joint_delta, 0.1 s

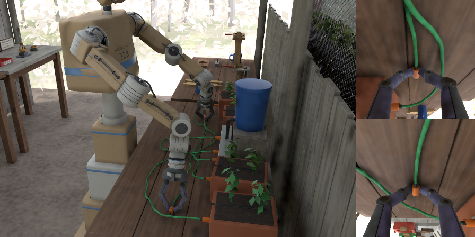R joints 63 35 -102 43 -62 -17 108, 399 -520 17, -4 -37 -93, 100 -9 -1, 13, tips 0 -15 147, 0 15 147. L joints 64 -9 -140 16 -66 16 137, 438 294 15, -3 38 -92, -100 -9 0, 7, tips 0 13 143, 0 -11 143. Torso joints 624. Base. Camera 586 -1469 809, -16 90 -41, 99 17 0

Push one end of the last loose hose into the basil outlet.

R497498499495506501498487t500519490i500473485 L499500495501502503503493t500472484i500537476 B500500500
